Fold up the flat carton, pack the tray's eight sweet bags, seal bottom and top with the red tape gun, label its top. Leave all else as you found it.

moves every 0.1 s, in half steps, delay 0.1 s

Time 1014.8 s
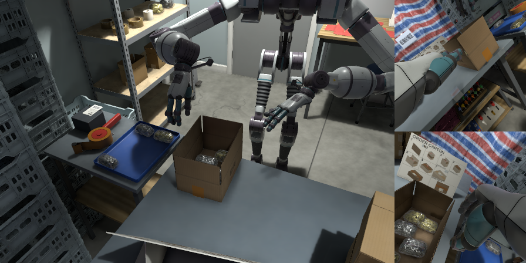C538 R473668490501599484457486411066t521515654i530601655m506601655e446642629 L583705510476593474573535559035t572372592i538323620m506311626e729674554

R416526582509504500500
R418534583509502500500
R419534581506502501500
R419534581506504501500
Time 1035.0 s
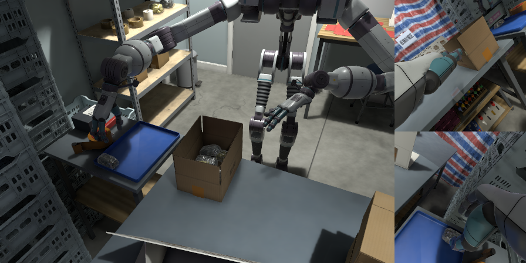C538 R398685487501600500448501415066t521515653i530601654m506601654e449641617 L582705510476593473573535559035t572372592i538323620m506311626e729674554

R434518513
hold
hold
hold
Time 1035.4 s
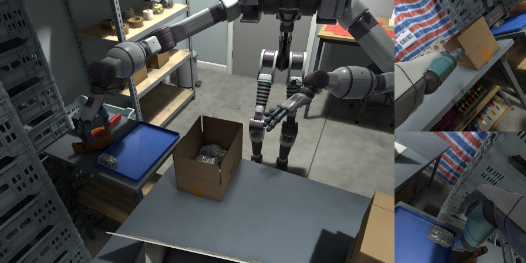C538 R389688489500600500447500415066t521515653i530601654m506601654e449640615 L582705510476593473573535559035t572372592i538323620m506311626e729674554

hold
hold
R498500499
hold
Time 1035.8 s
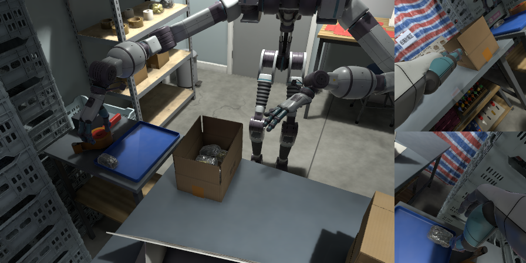C538 R389688489500600500447500416066t521515653i530601654m506601654e449640615 L582705510477594473573535559035t572372592i538323620m506311626e729674554

hold
R500500500
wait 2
R500544500500502500500t500501500
R500586500t500505500i500497500m500498500
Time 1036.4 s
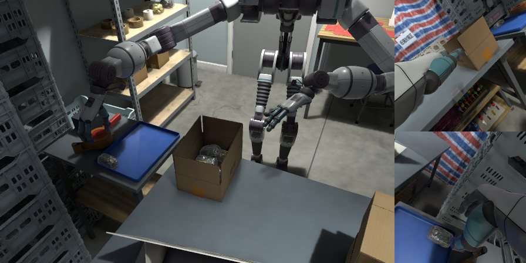C538 R389691489500600500446500416066t521515653i530601654m506601654e450641615 L583705510476593473573535559035t572372592i538323620m506311626e729674554

R503608499500502500500t500501500i500499500m500499500
R501600498t500503500i500498500m500499500
R502586501t500499500m500499500
R503568504
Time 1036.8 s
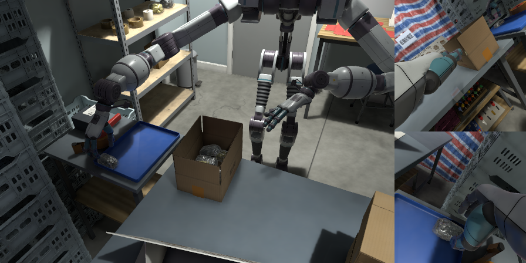C538 R390712488500600500445500416062t522517653i530599654m506600654e453649613 L582705510477594473573535559035t572372592i538323620m506311626e729674554

R509546513t500499500
R516530521
R509522518
R503522508t500502500m500498500e499502506
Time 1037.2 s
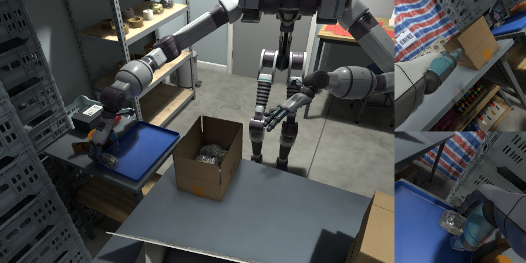C538 R392720492499600500445499416062t521517653i530599654m506599654e454653617 L582705510476593473573535559035t572372592i538323620m506311626e729674554

R502516501t500505500m500495500
Rt500508500m500492500
Rt500510500m500490500
Rt500506500m500494500
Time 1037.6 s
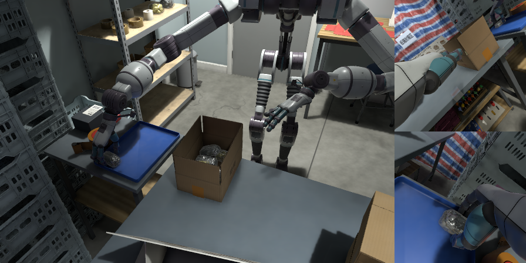C538 R392722492500600500445499416052t522523653i530598654m506592655e454653617 L583705510477594473573535559035t572372592i538323620m506311626e729674554

Rt500502500i500496500m500501500
Rt500507499i500493500m500499499
Rt500512498i500490499m500497498
Rt500510498
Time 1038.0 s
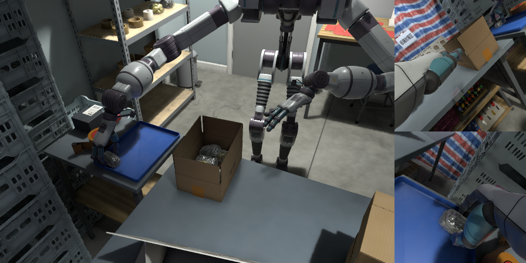C538 R392722492500600500445500416047t522526653i530594654m505592654e454653617 L583705510477594473573535559035t572372592i538323620m506311626e729674554

Rt501512498i500491499m500493499
hold
Rt501512498m501493499
R500494500t501513498i500492499
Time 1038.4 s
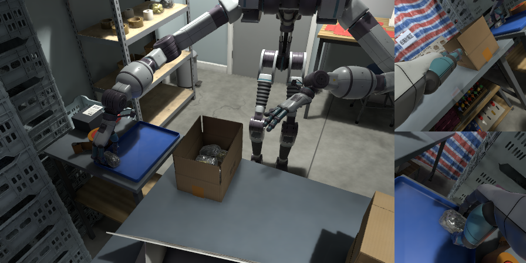C538 R392722492500600500445500416043t522527653i530591654m506589654e454653617 L582705510476594473573535559035t572372592i538323620m506311626e729674554

R500468500
R500436500t500513498m500494499
R500404500
R500384500i500492499m500494499
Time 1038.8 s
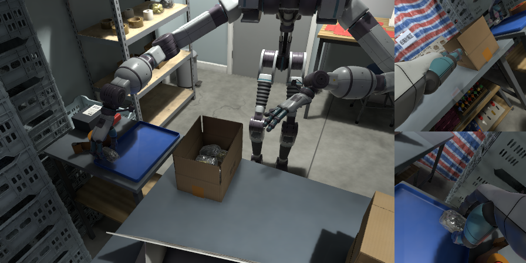C538 R392710492500600500445499416040t522529653i530590654m506589654e451649619 L582705510477594473573535559035t572372592i538323620m506311626e729674554

R502376501e480452510
R507382499e483454507
R517394497e487462505
R534410494
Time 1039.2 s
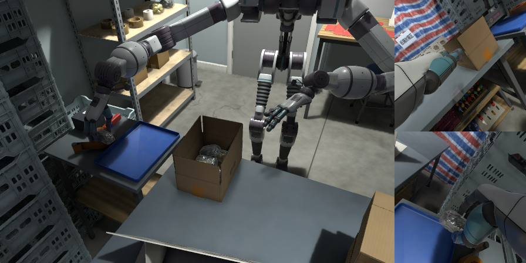C538 R394684491499600499445499416039t521529653i530589655m506588654e447639621 L583705510477594473573535559035t572372592i538323620m506311626e729674554

R551426491502498496500
R568442488503496495500
R586462482503494495500t501513498
R603476479503494493500
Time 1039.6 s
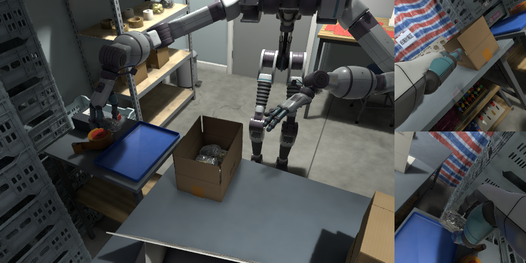C538 R408671489502600500447501415039t521529653i530589655m506588654e446637621 L582705510477594473573535559035t572372592i538323620m506311626e729674554

R613488477505494494500e506504483
R618490477505494494500e507504481
R620492476503494493500e510508478
R620494478503494493500e513512473
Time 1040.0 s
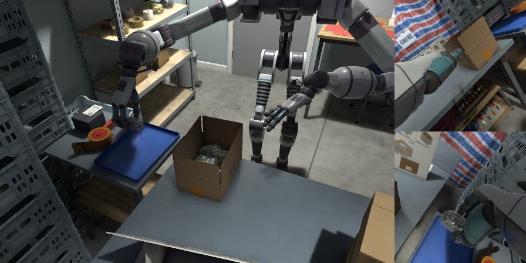C538 R434669484506600503451505413038t521530653i530589655m506588654e448638618 L583705510477594473573535559035t572372592i538323620m506311626e729674554

R620494478503494493500e516512468
R620494476503494493500e518514462
R620490476503492493500e521512457
R620494478503492493500e523512453
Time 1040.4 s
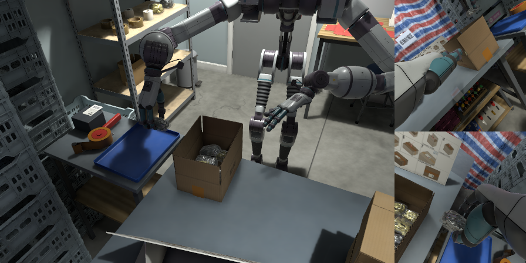C538 R460667479510599506456509411038t521530653i530589655m506588654e452641610 L582705510477594473573535559035t572372592i538323620m506311626e729674554

R620492478503494493500e526512450
R620492478503494493500e528512447
R620492476503494493500e531510444
R618494477505494494500
